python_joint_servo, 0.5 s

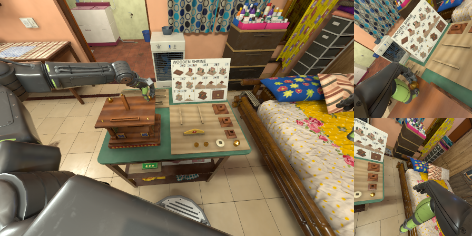R joints 102 73 -67 123 -101 101 -119, 409 -320 1183, 0 0 -100, 96 -26 0, 96, tips 15 -12 123, 21 106 124, 4 106 125, -13 107 122, -28 104 102. L joints 110 64 -122 103 69 -45 45, 533 323 980, 0 0 -100, -100 9 0, 17, tips 15 -31 124, 23 -62 124, 6 -64 125, -10 -42 56, -22 -42 51. Torso joints 452. Base. Head 18 50. Camera 94 24 1417, 61 20 -77, 31 -95 0
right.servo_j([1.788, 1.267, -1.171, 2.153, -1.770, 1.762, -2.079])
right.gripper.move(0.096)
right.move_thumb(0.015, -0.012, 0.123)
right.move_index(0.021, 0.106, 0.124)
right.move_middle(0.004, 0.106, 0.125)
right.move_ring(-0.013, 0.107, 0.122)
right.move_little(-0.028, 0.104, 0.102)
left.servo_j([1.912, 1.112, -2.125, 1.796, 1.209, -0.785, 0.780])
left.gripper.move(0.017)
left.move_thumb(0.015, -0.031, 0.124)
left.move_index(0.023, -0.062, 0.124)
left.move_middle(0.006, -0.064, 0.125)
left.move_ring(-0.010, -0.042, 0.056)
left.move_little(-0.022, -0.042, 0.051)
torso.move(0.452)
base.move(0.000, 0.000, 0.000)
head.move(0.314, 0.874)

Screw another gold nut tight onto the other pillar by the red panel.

right.servo_j([1.789, 1.265, -1.171, 2.151, -1.770, 1.763, -2.080])
left.servo_j([1.697, 1.122, -1.859, 1.532, 1.917, -0.808, -0.471])
left.gripper.move(0.002)
left.move_thumb(0.017, -0.054, 0.115)
left.move_index(0.022, -0.053, 0.122)
left.move_middle(0.006, -0.052, 0.121)
left.move_little(-0.021, -0.042, 0.051)
